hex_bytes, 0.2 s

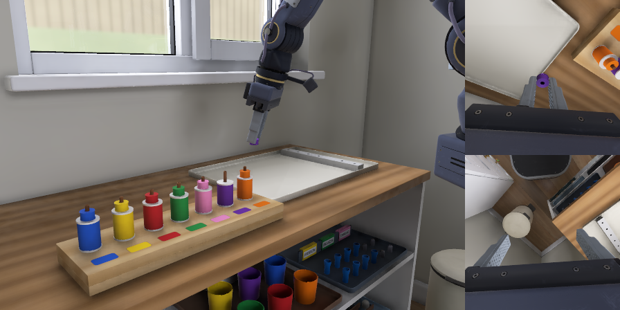R 602 -2 954, 0 100 0, -100 0 -8, 110. L 49 155 836, -24 97 9, -35 0 -94, 19. Base. Camera 289, 0 23 97, 100 0 0

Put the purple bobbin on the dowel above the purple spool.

8008008008008008000007D0A6C7A57CA80073FDBE800800800
